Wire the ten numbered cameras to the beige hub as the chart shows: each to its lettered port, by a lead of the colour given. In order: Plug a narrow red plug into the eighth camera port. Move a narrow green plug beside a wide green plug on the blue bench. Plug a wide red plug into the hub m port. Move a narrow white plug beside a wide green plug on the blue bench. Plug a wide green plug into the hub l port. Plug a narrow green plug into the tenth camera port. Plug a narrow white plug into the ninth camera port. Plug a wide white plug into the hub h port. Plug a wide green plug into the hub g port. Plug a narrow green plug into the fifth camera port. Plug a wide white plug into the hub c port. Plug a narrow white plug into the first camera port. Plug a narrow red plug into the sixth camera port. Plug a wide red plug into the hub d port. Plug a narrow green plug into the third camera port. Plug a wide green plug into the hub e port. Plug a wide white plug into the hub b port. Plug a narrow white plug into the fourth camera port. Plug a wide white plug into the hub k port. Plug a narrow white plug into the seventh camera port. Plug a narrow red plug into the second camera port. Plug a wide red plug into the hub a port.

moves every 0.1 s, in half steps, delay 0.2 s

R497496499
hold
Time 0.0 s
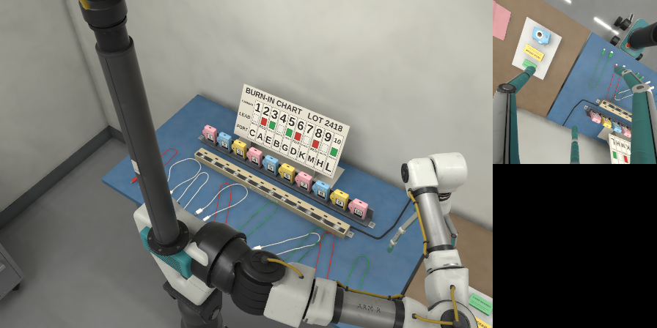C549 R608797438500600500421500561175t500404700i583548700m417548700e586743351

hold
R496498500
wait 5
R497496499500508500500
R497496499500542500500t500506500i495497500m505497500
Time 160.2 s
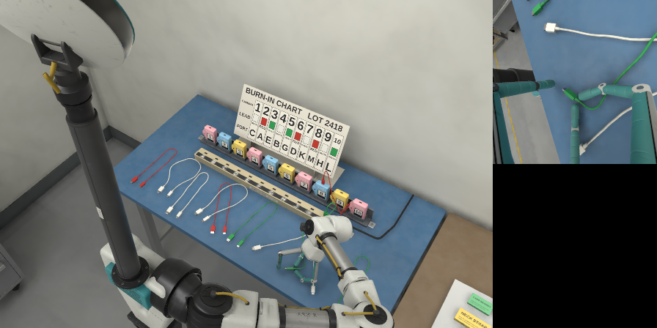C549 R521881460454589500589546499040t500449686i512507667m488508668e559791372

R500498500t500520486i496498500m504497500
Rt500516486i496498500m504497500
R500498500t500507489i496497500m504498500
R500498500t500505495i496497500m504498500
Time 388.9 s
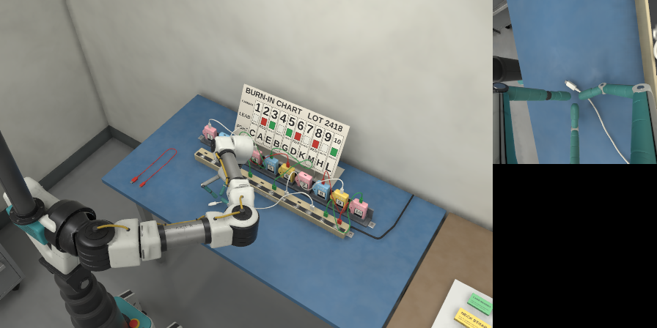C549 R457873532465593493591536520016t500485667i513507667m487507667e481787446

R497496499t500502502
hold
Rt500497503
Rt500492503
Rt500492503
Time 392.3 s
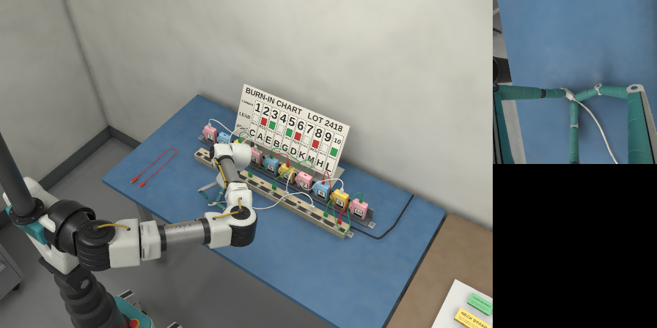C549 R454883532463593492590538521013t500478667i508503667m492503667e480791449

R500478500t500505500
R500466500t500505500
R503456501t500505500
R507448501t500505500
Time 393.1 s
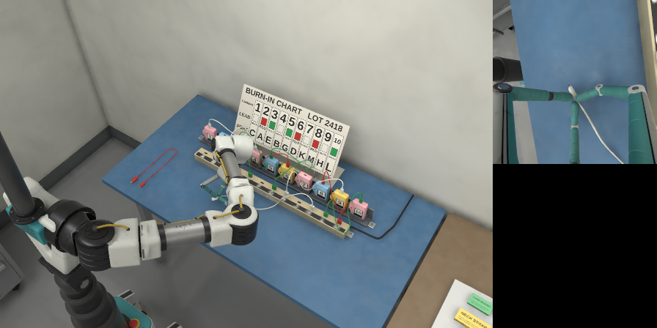C549 R456870533463593492590538521005t500492667i508505668m492505667e481787447

R500494500t500505500
Rt500501499i497498499m503499499
Rt500504497i492495496m507496497
Rt500506495i489493494m511494494
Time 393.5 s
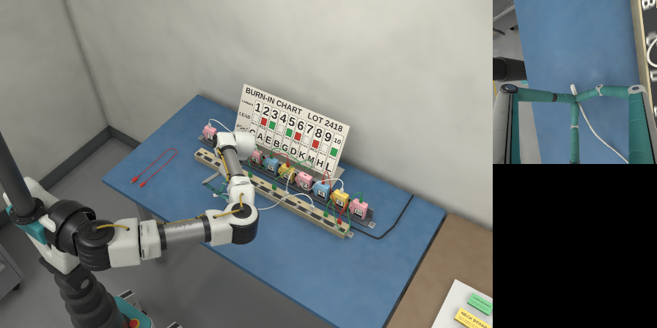C549 R457869533463593492590538521002t500496667i508505668m492505667e481786448

Rt500507495
Rt500507496m509495495
hold
hold
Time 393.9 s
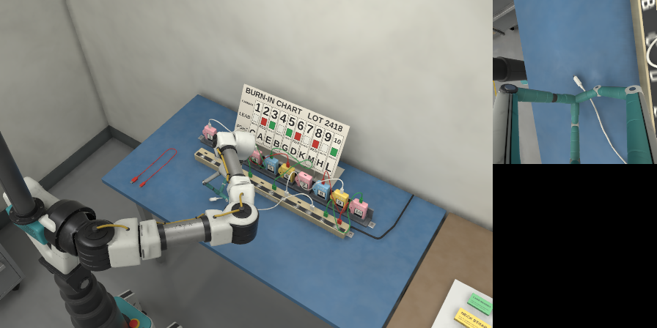C549 R457869533463593492590538521000t500496666i505503667m495503666e481786448

hold
Rt500502499i497498498m503498499
Rt500501500i499499500m501499500
Rt500501500
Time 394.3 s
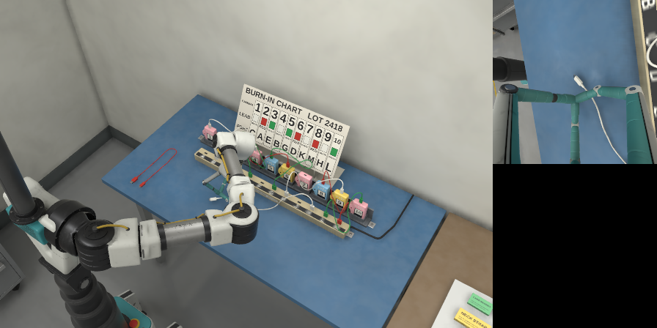C549 R457869533463593492590538521000t500496666i505503667m495503667e481786448

Rt500501499i498499499m501499499
hold
hold
hold
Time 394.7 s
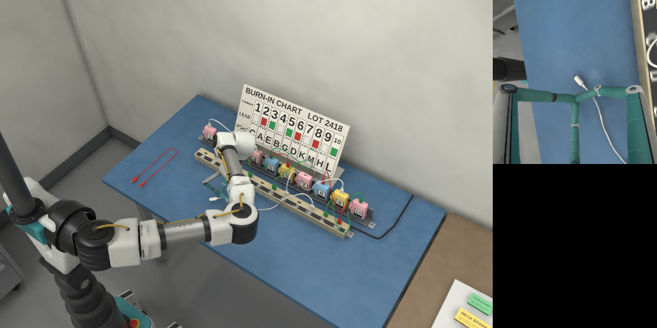C549 R457869533463593492590538521000t500495667i505503667m494504667e481786448

Rm502499499
hold
hold
R497508497t500500499i499500499m501500499
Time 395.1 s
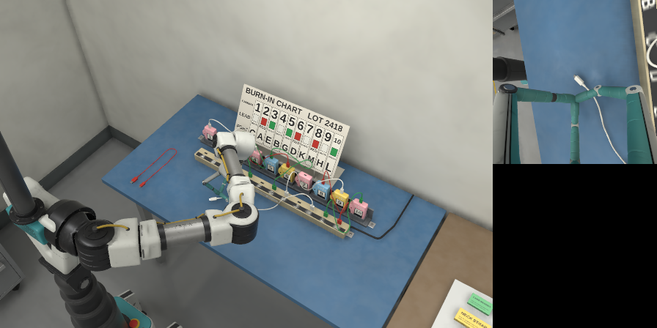C549 R457869533463593492590538521000t500495667i505503667m494504667e481786448

R498520495t500495500i503502500m497502500
R498522495t500491501i507504501m494503501
R500512496t500492501i507504501m494503501
Ri504502500
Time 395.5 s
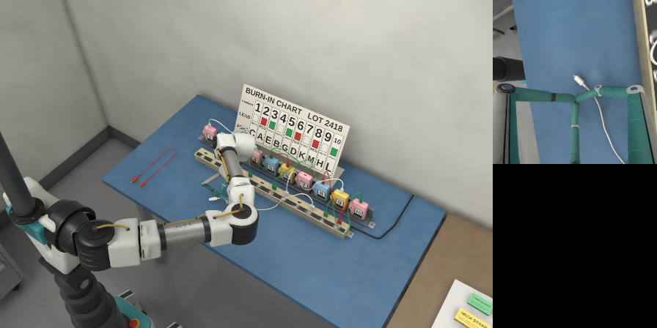C549 R457872532463593492590538521011t500488667i510506668m490506667e481787447

R497500499
hold
hold
hold
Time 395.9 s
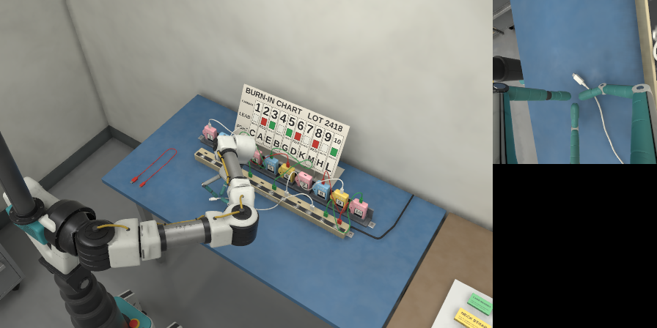C549 R457873532463593492590538521016t500486667i512507668m488507668e481788447

hold
hold
hold
hold
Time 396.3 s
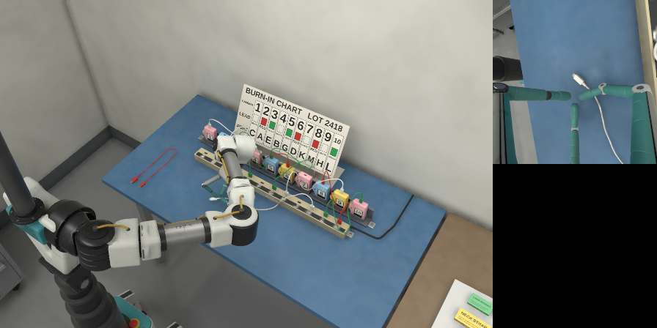C549 R457873532463593492590538521016t500486667i512507668m488507668e481788447

hold
hold
hold
hold
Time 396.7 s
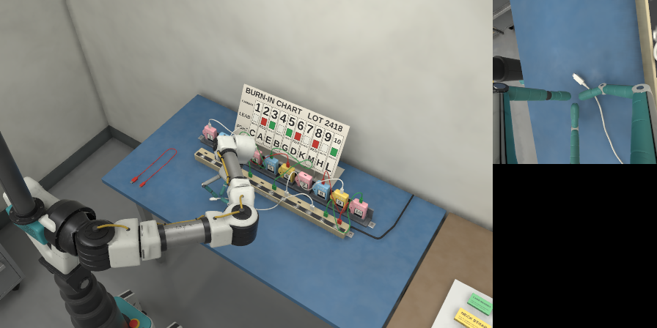C549 R457873532463593492590538521016t500486667i512507668m488507668e481788447

hold
hold
hold
hold
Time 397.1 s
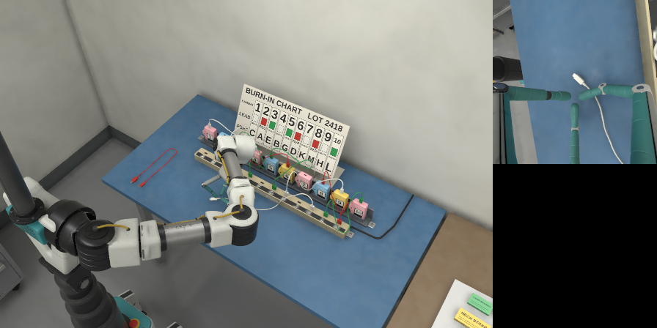C549 R457873532463593492590538521016t500486667i512507668m488507668e481788447

Rt500502502
hold
Rt500499503
Rt500492504
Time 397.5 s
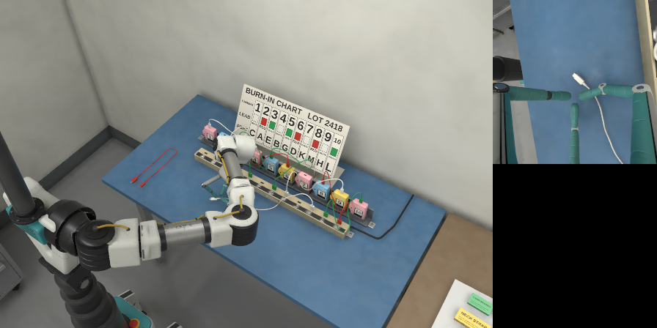C549 R457873532463593492590538521015t500487669i512507668m488507668e481788447

hold
Rt500492503
Rt500492503
Rt500492503
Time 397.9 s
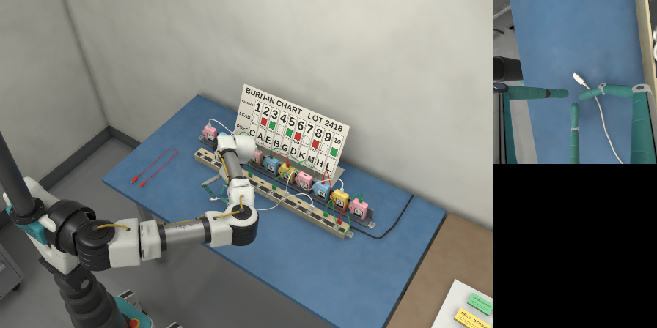C549 R457873532463593492590538521020t500479673i512507668m488507668e481788447

Rt500491503
Rt500491503
Rt500491502
Rt500493502
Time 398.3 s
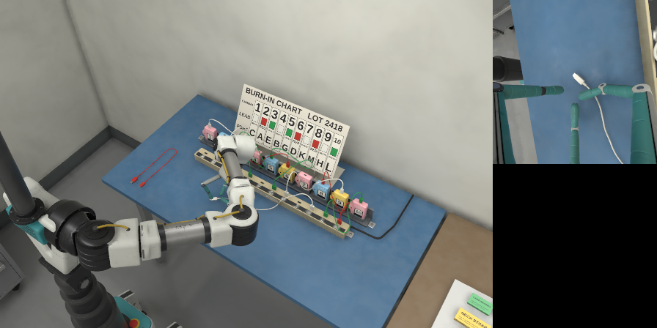C549 R457873532463593492590538521028t500467678i512507668m488507668e481788447

Rt500495502
Rt500496502
Rt500496502
Rt500496502
R499498498t500497502
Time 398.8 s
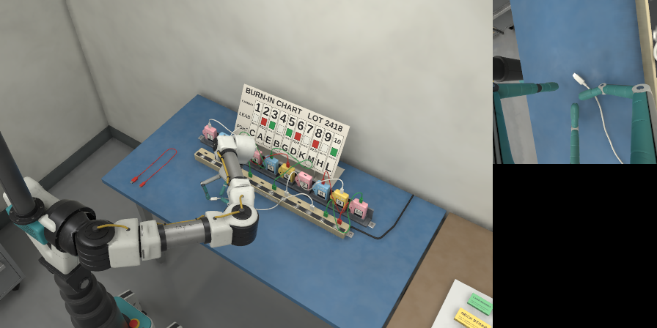C549 R457873532463593492590538521036t500455682i512507668m488507668e481788447

Rt500497502
Rt500497502
Rt500496502
Rt500496502
Rt500496502
R491506508499506498500t500496502
